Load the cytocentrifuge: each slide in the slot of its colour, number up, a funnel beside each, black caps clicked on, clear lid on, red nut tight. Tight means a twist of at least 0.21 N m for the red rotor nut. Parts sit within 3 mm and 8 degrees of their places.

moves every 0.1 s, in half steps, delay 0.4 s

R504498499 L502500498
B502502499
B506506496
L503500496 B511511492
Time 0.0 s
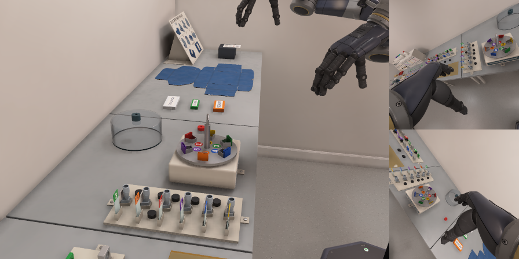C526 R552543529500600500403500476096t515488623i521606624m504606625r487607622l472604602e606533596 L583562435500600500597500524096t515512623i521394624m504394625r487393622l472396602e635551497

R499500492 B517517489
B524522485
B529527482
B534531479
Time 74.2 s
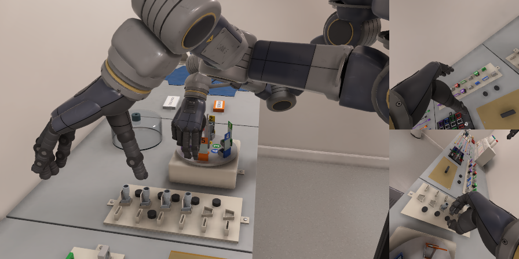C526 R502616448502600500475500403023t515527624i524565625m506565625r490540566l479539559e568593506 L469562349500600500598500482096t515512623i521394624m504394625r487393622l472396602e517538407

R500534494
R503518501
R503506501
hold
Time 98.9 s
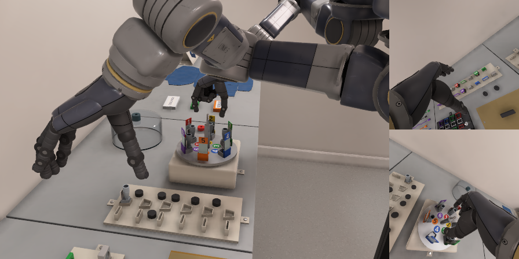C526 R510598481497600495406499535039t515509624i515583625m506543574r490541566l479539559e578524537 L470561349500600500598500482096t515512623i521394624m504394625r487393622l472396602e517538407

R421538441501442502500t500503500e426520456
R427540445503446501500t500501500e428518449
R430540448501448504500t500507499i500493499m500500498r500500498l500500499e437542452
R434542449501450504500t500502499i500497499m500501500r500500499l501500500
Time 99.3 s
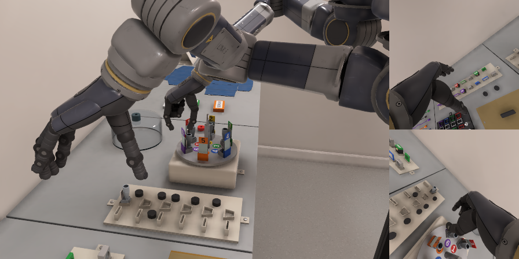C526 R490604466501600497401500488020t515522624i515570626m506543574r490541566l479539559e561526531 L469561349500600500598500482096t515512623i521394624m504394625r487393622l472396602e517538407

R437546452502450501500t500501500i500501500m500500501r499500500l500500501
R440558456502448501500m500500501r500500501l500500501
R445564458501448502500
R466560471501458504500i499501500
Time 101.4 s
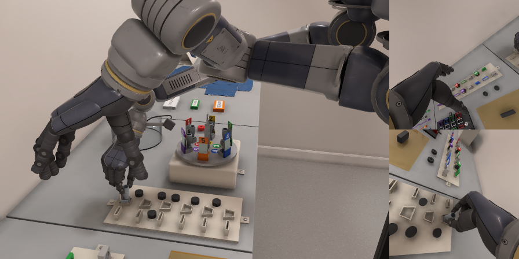C526 R457635441500600500452500412005t515532625i516562626m506543574r490540566l479539560e534563498 L469562349500600500598500482096t515512623i521394624m504394625r487393622l472396602e517538407

R501454510500480500500t501511497m500500497r500500497l501501497
R504448520500466500500m500500497r500500497
R513440529500450500500m500500497l500500498e483468484
R524434539502440499500m500500497r500500497l500500498
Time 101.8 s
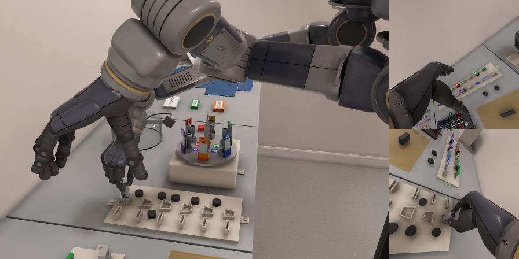C526 R457633441500600500454500411004t515533624i516560625m506544572r490540564l479539557e534562498 L469562349500600500598500482096t515512623i521394624m504394625r487393622l472396602e517538407

R536434543502436499500
R547438544499434498500m500500497r500500497l500501498
R556444546499434498500
R560448544499434498500m500500497r499501498l500501498e493466498
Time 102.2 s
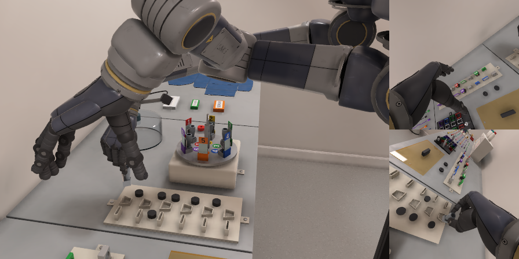C526 R458621446499600500482500402004t515533624i516560625m506544568r491540561l479540555e532557497 L469562349500600500598500482096t515512623i521394624m504394625r487393622l472396602e517538407

R564454545502434499500
R568458544502434499500
R572464543501434498500m500501499r500501499l500501499
R574468542501434498500
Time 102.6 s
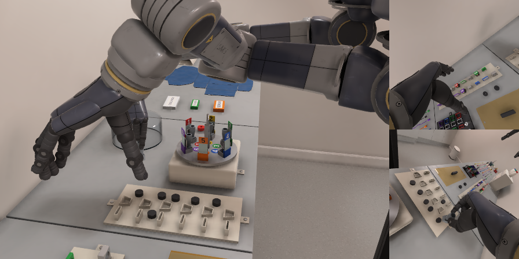C526 R468608456499600499531500405004t515533624i516560625m506544565r491540558l479541552e530550497 L469562349500600500598500482096t515512623i521394624m504394625r487393622l472396602e517538407

R577474541501434498500e518476532
R579478540502434499500t502511497r500502499e522464537
R581482538502434499500e524450537 Le498500501
R582488535502434499500e526434532
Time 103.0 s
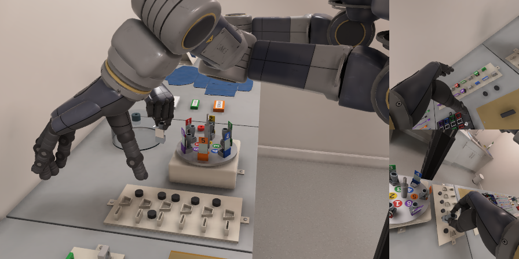C526 R482600466499600499573500432004t515533624i516560625m506544563r490542557l478542551e532545502 L469562349500600500598500482096t515512623i521394624m504394625r487393622l472396602e517538407

R585500532501434498500e527440527
R585510526501434498500e527442521
R581526519501436498500e522464516
R574538511499438498500e514488512
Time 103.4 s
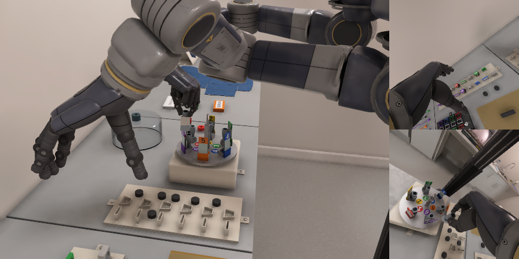C526 R498595475499600500597501475004t516533624i516560625m506545563r490543556l478542551e537537511 L469562349500600500598500482096t515512623i521394624m504394625r487393622l472396602e517538407

R556544497500444500500e501506502
R537546491500456500500e493516496
R518542490500472500500e486518490
R508536493500486500500
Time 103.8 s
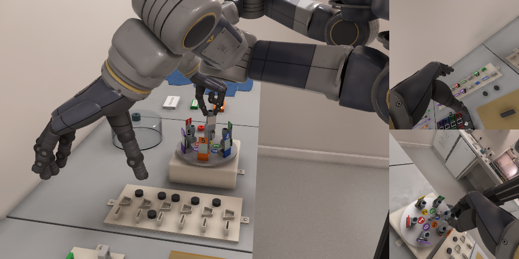C526 R516599481500600500597500524004t516533624i516560625m506545563r490543556l478542551e543525517 L470561349500600500598500482096t515512623i521394624m504394625r487393622l472396602e517538407

R505520496
hold
R502498499500500500500
hold
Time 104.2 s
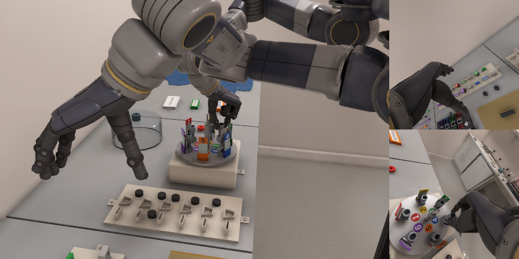C526 R522609480500600500586500551004t516533624i516560625m506545563r490543556l478542551e543527517 L469562349500600500598500482096t515512623i521394624m504394625r487393622l472396602e517538407

R501500497
R503510495501498496500
R505516494502498493500
R508514491
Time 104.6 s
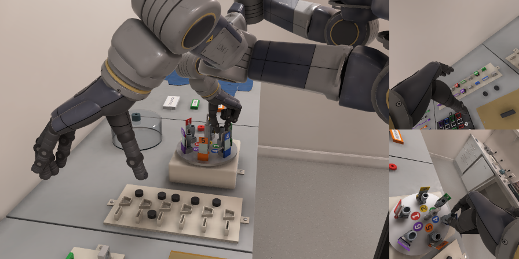C526 R522610480500600500585500552004t516533624i516560625m506545563r490543556l478542551e542528517 L469562349500600500598500482096t515512623i521394624m504394625r487393622l472396602e517538407

R512510490
R510510493
R504510499
R500512500
